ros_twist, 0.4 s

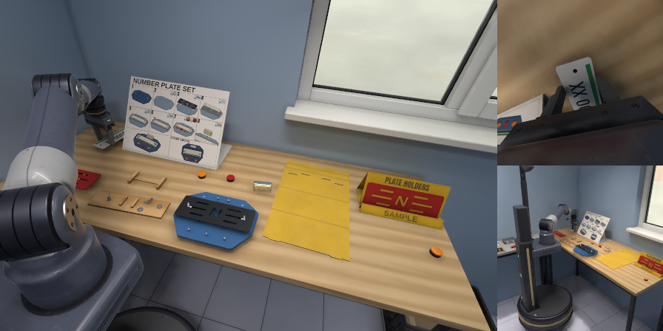R 625 380 827, 1 0 -100, 19 98 1, 61. Base. Camera -136 -410 1426, 78 17 -60, 25 -97 5

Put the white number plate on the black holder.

twist: {linear: {x: -0.007, y: 0.000, z: 0.062}, angular: {x: 0.00, y: 0.01, z: 0.00}}
gripper: {position: 0.051}
cmd_vel: {linear: {x: 0.000, y: 0.000}, angular: {z: 0.000}}
